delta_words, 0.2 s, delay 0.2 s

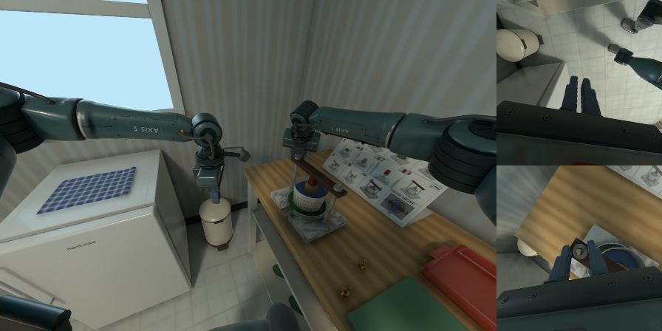R 190 321 541, 18 86 47, 93 1 -37, 28. L -93 349 345, 0 100 1, -1 1 -100, 8. Base. Head 10 34. Camera 1392, 0 56 83, 100 0 0

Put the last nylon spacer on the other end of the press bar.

R right 0 open 6 L right 0 open 1 B500500500
